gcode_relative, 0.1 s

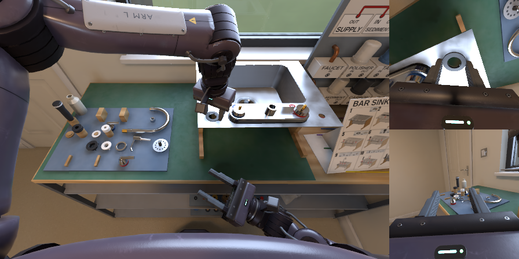R 287 -38 184, 46 86 19, 88 -47 0, 57. L 502 -63 234, 15 -8 -99, 49 87 0, 45. Base. Head 0 53. Camera 128 -2 645, 60 0 -80, 0 -100 0

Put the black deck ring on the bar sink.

T2 G91 G1 X0.0 Y0.0 Z0.0 A0.0 B0.0 C0.0 S57.7
